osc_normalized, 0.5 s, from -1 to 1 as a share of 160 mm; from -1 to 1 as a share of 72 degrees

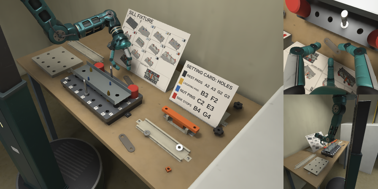R 344 -298 93, -20 -28 -94, 40 85 -34, 53, tips 0 -39 153, 28 16 153, -28 16 152. Base. Camera -496 -851 776, 66 36 -66, 48 -88 1

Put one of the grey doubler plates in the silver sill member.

[0.063, -0.088, -0.264, -0.087, 0.006, -0.113, 0.58, 0.000, 0.064, -0.020, -0.066, -0.037, -0.027, 0.065, -0.033, -0.027, 0.000, 0.000, 0.000]
